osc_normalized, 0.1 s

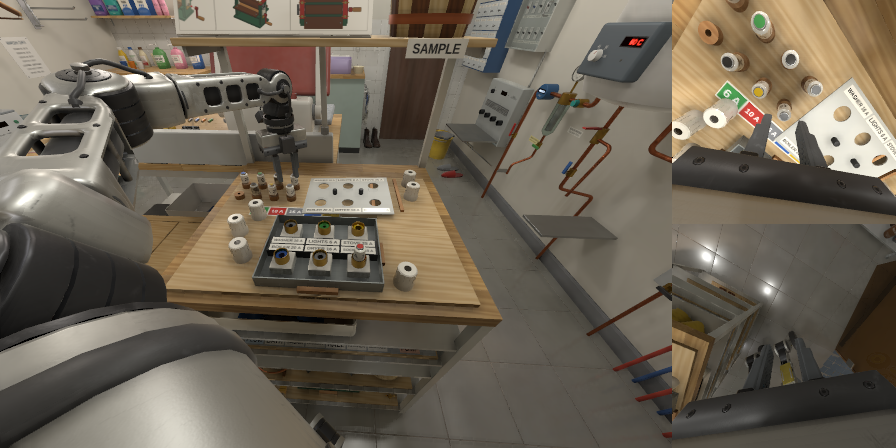R 405 -276 145, 0 0 -100, -24 -97 0, 32. L 461 492 94, 0 -1 -100, 93 -37 0, 35. Base. Head 38 41. Camera 107 52 398, 59 46 -66, 61 -79 0

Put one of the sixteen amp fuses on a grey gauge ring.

[0.000, 0.000, 0.000, 0.000, 0.000, 0.000, 0.42, 0.004, 0.004, -0.003, 0.000, 0.000, 0.000, 0.37, 0.000, 0.000, 0.000, 0.000, 0.000]
